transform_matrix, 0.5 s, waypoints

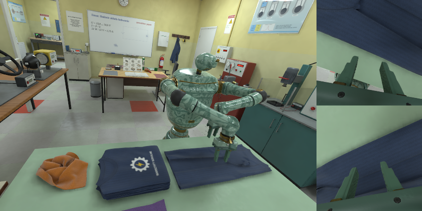R 594 -68 922, 12 0 -99, -22 -98 -2, 45. L 388 22 921, -1 0 -100, 18 -98 0, 45. Base. Camera 1032 -621 1459, -86 30 -41, 28 95 13
right matrix: 0.969 -0.215 0.119 0.594 -0.216 -0.976 -0.004 -0.068 0.117 -0.021 -0.993 0.922; gripper: 0.045
left matrix: 0.984 0.179 -0.008 0.388 0.179 -0.984 -0.001 0.022 -0.008 0.000 -1.000 0.921; gripper: 0.045
base: 0.000 0.000 0.000

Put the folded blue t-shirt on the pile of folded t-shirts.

right matrix: 0.990 -0.024 0.140 0.607 -0.024 -1.000 -0.002 -0.030 0.140 -0.002 -0.990 0.922
left matrix: 1.000 -0.018 -0.009 0.382 -0.018 -1.000 -0.007 -0.022 -0.008 0.008 -1.000 0.921
